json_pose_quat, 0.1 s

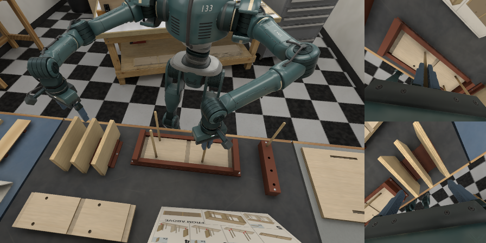R 566 -331 245, -1 -2 -100, -20 -98 2, 110. L 509 190 178, 0 1 -100, 61 -79 -1, 9. Base. Camera 876 208 803, -57 -18 -80, -31 95 1
{"right": {"position": [0.566, -0.331, 0.245], "rotation": [0.010, 0.995, -0.099, -0.002], "gripper": 0.110}, "left": {"position": [0.509, 0.190, 0.178], "rotation": [0.003, -0.946, -0.324, 0.000], "gripper": 0.009}, "base": [0.000, 0.000, 0.000]}

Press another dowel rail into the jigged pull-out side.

{"right": {"position": [0.567, -0.331, 0.245]}, "left": {"position": [0.509, 0.190, 0.169], "rotation": [0.003, -0.946, -0.323, 0.000], "gripper": 0.000}}
